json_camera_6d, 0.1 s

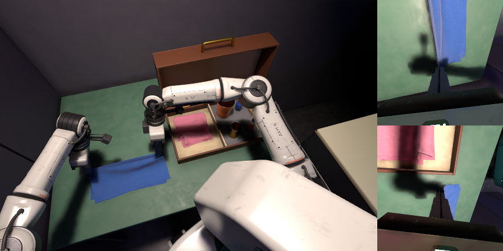R -120 103 757, -6 73 68, 19 68 -71, 2. L -383 166 720, -22 66 72, 28 75 -60, 2. Base. Camera 1584, -1 -53 -85
{"right": {"position": [-0.120, 0.103, 0.757], "rotation": [0.980, -0.093, 0.178, 0.193, 0.680, -0.707], "gripper": 0.002}, "left": {"position": [-0.383, 0.166, 0.720], "rotation": [0.933, -0.069, 0.353, 0.281, 0.752, -0.597], "gripper": 0.002}, "base": [0.000, 0.000, 0.000]}

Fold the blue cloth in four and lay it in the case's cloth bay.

{"right": {"position": [-0.127, 0.094, 0.792], "rotation": [0.978, -0.101, 0.185, 0.203, 0.689, -0.695], "gripper": 0.000}, "left": {"position": [-0.391, 0.158, 0.755], "rotation": [0.944, -0.066, 0.322, 0.268, 0.723, -0.636], "gripper": 0.000}, "base": [0.000, 0.000, 0.000]}
